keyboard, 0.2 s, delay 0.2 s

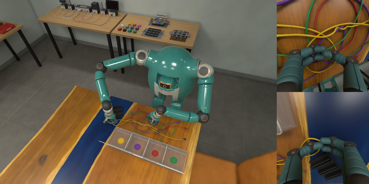R -267 1239 763, 1 100 0, -93 1 37, 0, tips 0 -8 130, 12 1 130, -12 3 131. L 51 1252 773, -29 94 17, -80 -34 50, 0, tips 0 6 128, 12 -2 129, -12 -2 129. Base. Camera 2017, -3 75 66, 100 4 0

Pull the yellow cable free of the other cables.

-
